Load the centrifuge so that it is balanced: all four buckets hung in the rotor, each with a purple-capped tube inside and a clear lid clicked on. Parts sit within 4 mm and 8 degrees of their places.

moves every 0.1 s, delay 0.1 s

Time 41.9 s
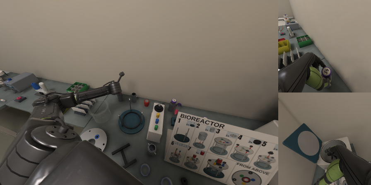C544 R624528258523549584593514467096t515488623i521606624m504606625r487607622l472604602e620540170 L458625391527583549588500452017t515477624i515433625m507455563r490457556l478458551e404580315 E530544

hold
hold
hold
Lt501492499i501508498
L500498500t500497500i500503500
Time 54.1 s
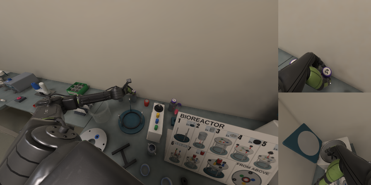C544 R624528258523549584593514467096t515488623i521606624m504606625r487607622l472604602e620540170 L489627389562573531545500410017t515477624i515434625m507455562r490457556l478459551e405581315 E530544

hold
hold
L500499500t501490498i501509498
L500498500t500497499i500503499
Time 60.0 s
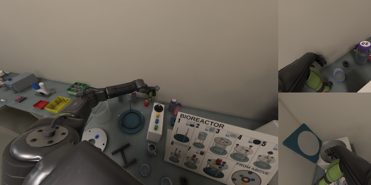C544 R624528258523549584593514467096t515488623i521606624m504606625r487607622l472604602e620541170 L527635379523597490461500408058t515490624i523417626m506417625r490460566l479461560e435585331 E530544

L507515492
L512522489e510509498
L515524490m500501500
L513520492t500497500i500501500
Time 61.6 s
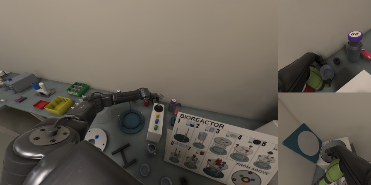C544 R624528258523549584593514467096t515488623i521606624m504606625r487607622l472604602e620541170 L535648374524596489460500408041t515482624i523425626m506426625r490460566l478461560e442592329 E530544

Lt500497499i500502499m500501499
Lt500488498i500506499m500504499r500500498l501500498
Lt501479495i499510498m500507497r500500497l501500497
Lt502477495i499511498m500509497
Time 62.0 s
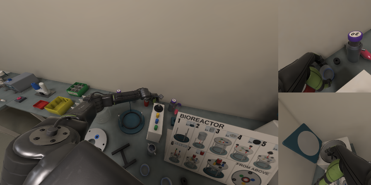C544 R624528258523549584593515467096t515488623i521606624m504606625r487607622l472604602e620541170 L535648374524596489460500408038t515481624i524427625m506428625r490460565l479461559e442592329 E530544

Li499512498m500510497r500500497l501500497
L499496500r500500497
L500483501l501500498
L498468503500499500500i498512497r500500497l500500498
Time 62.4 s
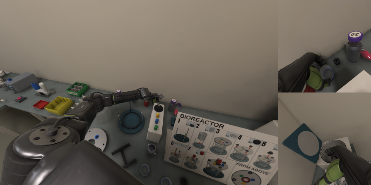C544 R624528258523549584593514467096t515488623i521606624m504606625r487607622l472604602e620541170 L535648374524596489460500408037t515480624i524427626m507428625r490460562l479461556e442592330 E530544

L488458504500494500500
L475455505500489501500m499510497r500499497l500500498
L463457504500485500500e473480502
L455462502499482500500t503478495r500499498l500499498
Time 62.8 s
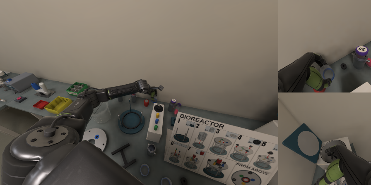C544 R624528258523549584593515467096t515488623i521606624m504606625r487607622l472604602e620541170 L528630377525597493471500404037t515480624i523428625m506428625r490460558l479461553e437586331 E530544

L450467501499479500500
L448470501499478500500
L447472503500478500500r499499499l500499499
L447475506499478501500
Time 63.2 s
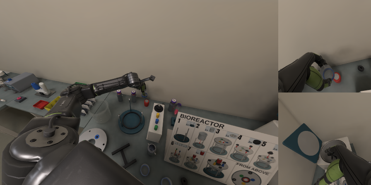C544 R624528258522549584593514467096t515488623i521606624m504606625r487607622l472604602e620541170 L507615378527596501502500400037t515480624i523427625m506429625r490459557l478460552e423578330 E530544

L448482512499479501500
L451490518499480500500r500498499l500499500
L461502518500485500500e484492492
L473510516500491500500e490494495
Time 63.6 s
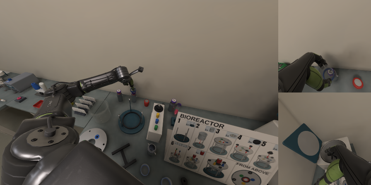C544 R624528258523549584593514467096t515488623i521606624m504606625r487607622l472604602e620541170 L486609384525596508531500405037t515480624i523427625m506429625r490457556l478458551e413573325 E530544

L486509509500496500500
L495503503
hold
hold
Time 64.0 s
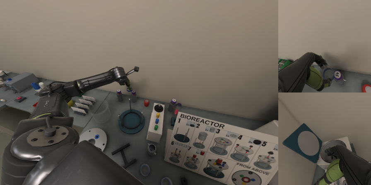C544 R624528258523549584593514467096t515488623i521606624m504606625r487607622l472604602e620540170 L481612388525596509536500407037t515480624i523427625m506429625r490457556l478458551e410571324 E530544

hold
hold
L510501501
L518504503
L519510504
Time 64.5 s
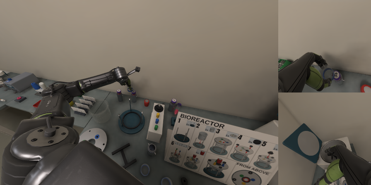C544 R624528258523549584593514467096t515488623i521606624m504606625r487607622l472604602e620541170 L482612388525596509536500407037t515480624i523427625m506429625r490457556l478458551e411572325 E530544

L514514503
L507516501
L501516500
L499516500
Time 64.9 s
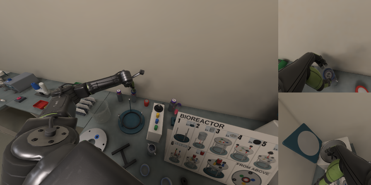C544 R624528258523549584593514467096t515488623i521606624m504606625r487607622l472604602e620540170 L488619389525596509536500407037t515480624i523427625m506429625r490457556l478458551e417576327 E530544

L499515500
L500515499
L499513499
L499508500
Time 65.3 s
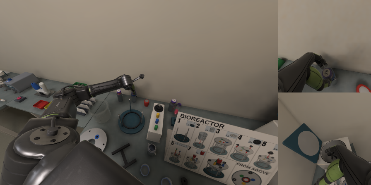C544 R624528258523549584593514467096t515488623i521606624m504606625r487607622l472604602e620541170 L489626389524597509536500407037t515480624i523427625m506429625r490457556l478458551e417579326 E530544

hold
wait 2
Lt501474493i499514497m500510497
L500504499t502470491i499516496m500513496
L500507499t502469491
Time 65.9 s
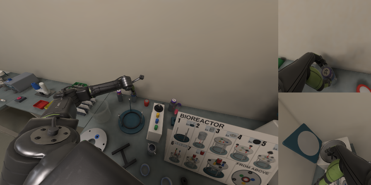C543 R624528258523549584593514467096t515488623i521606624m504606625r487607622l472604602e620541170 L488627390525596510536500407037t516480624i523428625m506429625r490457556l478458551e417579326 E530544

L499509499
L499512499499500501500i498516496
L500514500
L500517500
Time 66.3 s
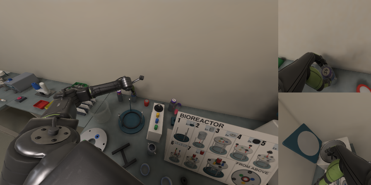C543 R624528258523549584593515467096t515488623i521606624m504606625r487607622l472604602e620541171 L488628390525596511537501407036t515480624i524428625m506429625r490457556l478458551e417580327 E530544

L500519500
L499520500
hold
hold
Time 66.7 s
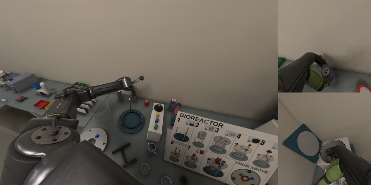C543 R624528258523548585593515467096t515488623i521606624m504606625r487607622l472604602e620541171 L489628391525596511536501407036t515480624i524428625m506429624r490457556l478458551e418580327 E530544

L500520499
hold
L499517499t502470492i498514497
R499499504499501500500 L499503499t502473493i498512497m499511497
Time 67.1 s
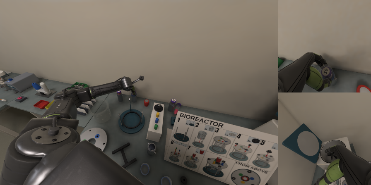C543 R624528258523548584593515467096t515488623i521606624m504606625r487607622l472604602e620540171 L489628391525596511537501407036t515480624i524429625m506429624r490457556l478458551e418580327 E530544

R499499504499502500500 L500487499t502476494i498511498m500510498
L504474496499503501500t501478495m500509498
R499499499500501500500 L508462491501507500500t502479495i499511498m500509497
L515458482500514500500t502480496
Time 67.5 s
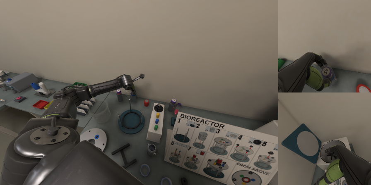C544 R624528258524550583593514465096t515488623i521606624m504606625r487607622l472604602e619538168 L489623389524597509535500406037t515480624i524428625m506429625r490457556l478458551e417578325 E530544

L523452478500520500500t502481496i499510498m500509497
L528449482500523500500m500508497e505483509
R500499500 L531448488500524500500t502481496e511483512
L531448492500524499500e517485513
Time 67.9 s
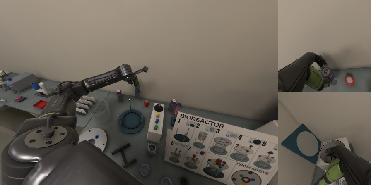C543 R624528258524549583592514464096t515488623i521606624m504606625r487607622l472604602e619538169 L498604382525597502509500400037t515480624i524428625m506429625r490457556l478458551e418572329 E530544

L531448493500523499500t502482496e521485514
R499500500499501500500 L530448491501523500500i499509498
R500500501 L528450488501523500500
R500499502 L523458488500519499500
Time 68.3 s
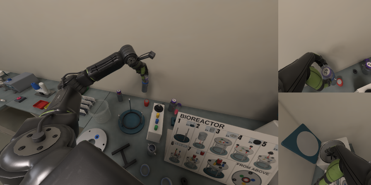C544 R624528258525550583592514464096t515488623i521606624m504606625r487607622l472604602e619536168 L512583378525597493475500403037t515480624i524428625m506429625r490457556l478458551e426566334 E530544

R500500503500499500500 L517468491500514499500
R501501505499498500500 L509482496500508500500
R502501506499498500500 L502493499
R502502509499497499500
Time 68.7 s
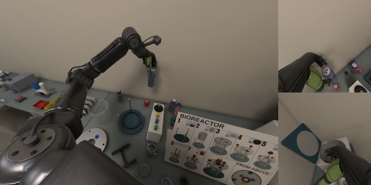C544 R625529260524551583592514465096t515488623i521606624m504606625r487607622l472604602e618535169 L520569375523597488454500411037t515480624i524428625m506429625r490457556l478458551e434561338 E530544

R502503512498495499500
R504506515498492499500
R506509519498490499500
R506513522498487499500
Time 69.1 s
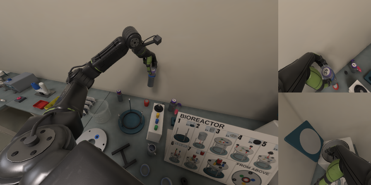C544 R626530264520553583594512470096t515488623i521606624m504606625r487607622l472604602e619534169 L520570375523597488454500411037t515480624i524428625m506429625r490457556l478458551e434561338 E530544

R505517523498484498500
R501523522498481497500
R498527519497480496500
R496529516497478496500
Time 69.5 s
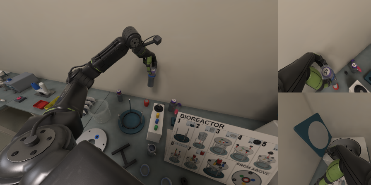C544 R627539276500556583599509494096t515488623i521606624m504606625r487607622l472604602e622544172 L520570375523597488454500411037t515480624i524428625m506429625r490457556l478458551e434561338 E530544

R494531514497477496500e502561513 Lt503482496
R493532511498475496500e495557511
R491532508498473496500
R489534503500474497500
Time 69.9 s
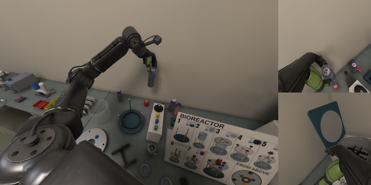C544 R624552282475560576596503528096t515488623i521606624m504606625r487607622l472604602e623569177 L520569374523597488454500411037t516480624i524428625m506429625r490457556l478458551e434561338 E530544

R487535498502476499500 L499498499
R487532494503480500500
R489525493503486501500
R492514495502493501500
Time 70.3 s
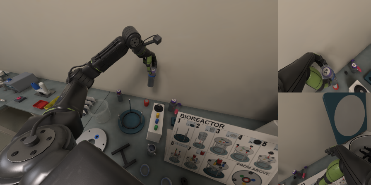C544 R618566282451559565580501560096t515488623i521606624m504606625r487607622l472604602e614590178 L520569374523597488454500411037t516480624i524428625m506429625r490457556l478458551e434561338 E530544

hold
hold
R499499499
hold
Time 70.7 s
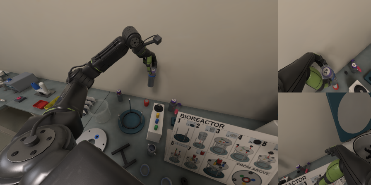C544 R617570281447557563576500565096t515488623i521606624m504606625r487607622l472604602e611594178 L520569375523597488454500411037t516480624i524428625m506429625r490457556l478458551e434561338 E530544

hold
B500496499
B500489499
B499480498
R503500497500500500500 B499472496
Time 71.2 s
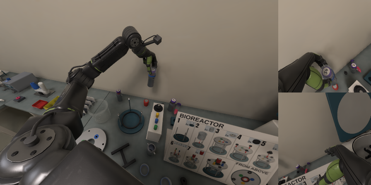C544 R617570281447557563576500564096t515488623i521606624m504606625r487607622l472604602e612594177 L520570374523597488454500411037t516480624i524428625m506429625r490457556l478458551e436561337 E530544

R504500496 B499465495
B499458494
B499453494
B498448493
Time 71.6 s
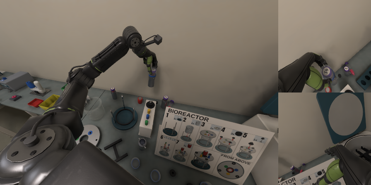C544 R617570280447557563577500564096t515488623i521606624m504606625r487607622l472604602e612594178 L520569374523597488454500411037t516480624i524428625m506429625r490457556l478458551e435561338 E530544

B498444493
B498440492
B498438492
B498437491
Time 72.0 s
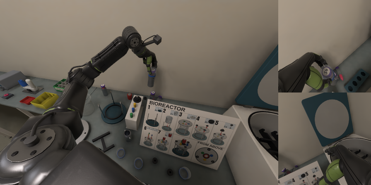C544 R617570281447558563576500564096t515488623i521606624m504606625r487607622l472604602e612594178 L520569374523597488454500411037t516480624i524428625m506429625r490457556l478458551e435561338 E530544

B498438491
Lt501483496 B498439492
B498441492
B498444493
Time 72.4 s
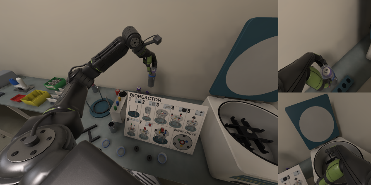C544 R617570281447557563576500564096t515488623i521606624m504606625r487607622l472604602e611594178 L520569374523597488454500411037t516480624i524428625m506429625r490457556l478458551e434561338 E530544

B498449493
B499454494
B499460494
B499466495
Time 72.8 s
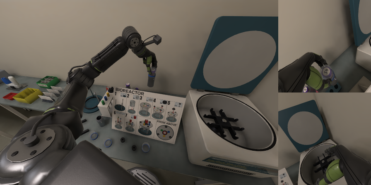C543 R616570281447557563576500564096t515488623i521606624m504606625r487607622l472604602e613594177 L520569375522597488454500411037t515481624i524428625m506429625r490457556l478458551e436561337 E530544

B499474497
B500481498
B500489499
hold
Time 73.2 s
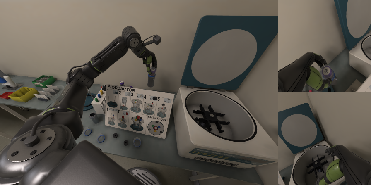C543 R616570281447557563576500564096t515488623i521606624m504606625r487607622l472604602e611594178 L519569375522597488454500411037t515481624i524428625m506429625r490457556l478458551e434561338 E530544

hold
hold
hold
hold
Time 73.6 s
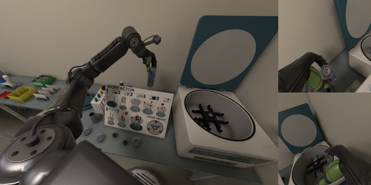C544 R616570281447558562576500564096t515488623i521606624m504606625r487607622l472604602e612594178 L520570375523597488454500411037t515481624i524428625m506429625r490457556l478458551e434561338 E530544

L500498498
L499498499
hold
L509497497500501500500
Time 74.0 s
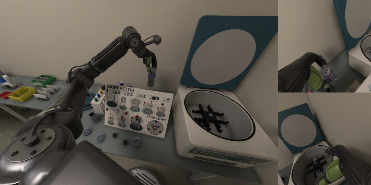C544 R617570281447557563576500564096t515488623i521606624m504606625r487607622l472604602e611594178 L520569375523597488454500411037t515481624i524428625m506429625r490457556l478458551e434561338 E530544

L526495493500504500500
L543493489500507500500
L554491485500509500500
L558491482501510500500
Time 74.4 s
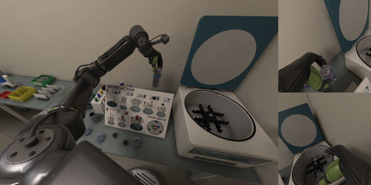C544 R617570281447557563576500564096t515488623i521606624m504606625r487607622l472604602e612594178 L528568373522597487450499413037t515481624i524428625m506429625r490457556l478458551e444560340 E530544

L557492479501510500500
L555494475500511499500
L553495472500512499500e545492495
L550496467500512499500e542490493
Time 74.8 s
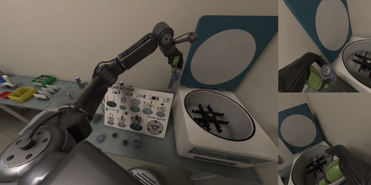C544 R617570281447557563576500564096t515488623i521606624m504606625r487607622l472604602e611594178 L555566364519597483436499423037t515481624i524428625m506429625r490457556l478458551e465557341 E530544

L546496461501512499500
L542500457501510499500
L540508458500506500500
L531518464500503500500
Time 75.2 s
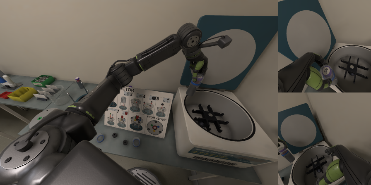C544 R616570281447557563576500564096t515488623i521606624m504606625r487607622l472604602e611594178 L574565350517597481425500434037t515481624i524428625m506429625r490457556l478458551e482554337 E530544

L519527473
L504530483
L491528491
L487519496
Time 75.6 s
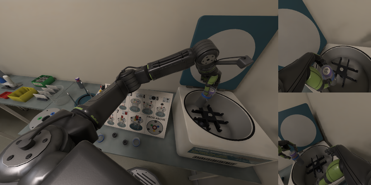C543 R616570281447557563576500564096t515488623i521606624m504606625r487607622l472604602e611594178 L586575337515597480422500437037t515481624i524428625m506429625r490457556l478458551e488560334 E530544

L492507498
hold
hold
L499498500
